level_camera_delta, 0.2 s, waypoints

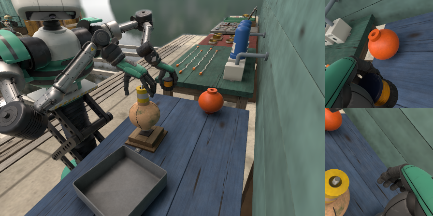R -97 312 621, 0 100 0, 100 0 -2, 80, tips 15 -1 125, 21 94 125, 4 95 125, -12 95 122, -28 95 107. L 18 407 874, 0 100 0, -96 0 -30, 44, tips 15 -17 124, 22 -77 126, 4 -76 126, -12 -70 122, -28 -72 109. Base. Camera 1335, -2 53 85, 100 3 0

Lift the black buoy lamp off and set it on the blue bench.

R503485549501493500501t500499500i500500500m500500500r500500500l500500500 L513528521500520500485t501488498i499509499m501504499r500500500l500500500 B500500500
